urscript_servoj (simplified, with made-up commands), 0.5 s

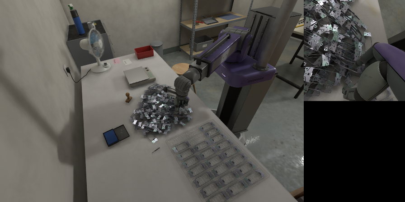R joints -30 84 36 -9 -96 154, 502 217 128, 25 28 -93, -51 -78 -37, 24, tips 15 18 122, 15 78 123, 7 36 87, -8 31 78, -18 32 70. Torso joints 658. Base. Camera 753 825 819, -12 -73 -68, -97 24 -9
servoj([-0.5199, 1.4668, 0.036, -0.1633, -1.6817, 2.6961])
rq_move(189)
set_thumb([0.015, 0.018, 0.122])
set_index([0.015, 0.078, 0.123])
set_middle([0.007, 0.036, 0.087])
set_ring([-0.008, 0.031, 0.078])
set_little([-0.018, 0.032, 0.070])
set_torso([0.658])
set_base([0.000, 0.000, 0.0000])

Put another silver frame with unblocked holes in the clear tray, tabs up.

servoj([-0.5199, 1.4638, 0.037, -0.1964, -1.7151, 2.8746])
set_middle([0.007, 0.035, 0.086])
set_ring([-0.008, 0.032, 0.077])
set_little([-0.018, 0.033, 0.070])
